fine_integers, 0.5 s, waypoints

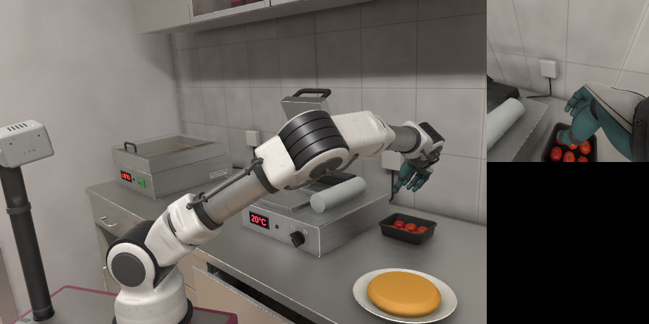R 820 -596 149, 26 44 -86, 89 -45 4, 40, tips 16 20 125, 21 75 125, 4 74 125, -12 75 122. Camera -382 -629 551, 89 38 -25, 37 -92 -9
82049,-59617,14886,-23927,-14891,-6802,3960,1550,1967,12469,2100,7453,12518,398,7401,12524,-1209,7518,12182

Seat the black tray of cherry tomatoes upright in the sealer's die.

82022,-60269,8411,-23834,-14746,-6776,3958,1547,1971,12472,2097,7457,12510,395,7457,12478,-1207,7551,12186
